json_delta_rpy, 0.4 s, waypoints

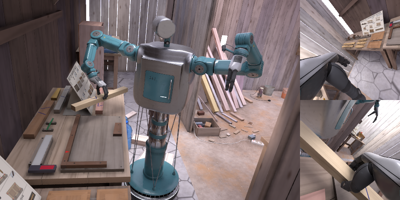R 269 -335 148, 3 13 -99, 27 95 14, 38, tips 15 20 124, 20 73 125, 3 74 125. L 387 435 445, 0 0 -100, -100 0 0, 96, tips 15 12 123, 21 -106 124, 4 -106 125. Base. Camera 1485 449 788, -86 -31 -41, -38 92 9

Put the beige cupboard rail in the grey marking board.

{"right": {"position": {"x": 78.0, "y": 15.6, "z": -6.6}, "rotation": {"roll": -0.3, "pitch": -0.8, "yaw": -24.1}, "grip": 0.24, "thumb": {"thumb_x": 2.0, "thumb_y": 35.0, "thumb_z": -12.0}, "index": {"index_x": -0.1, "index_y": -22.9, "index_z": -6.9}, "middle": {"middle_x": 0.6, "middle_y": -11.5, "middle_z": -3.3}}, "left": {"position": {"x": -1.0, "y": 0.2, "z": 0.2}, "rotation": {"roll": 0.1, "pitch": -0.1, "yaw": 0.0}}, "base": {"forward": -0.3, "left": 0.0, "turn_left": 0.0}}
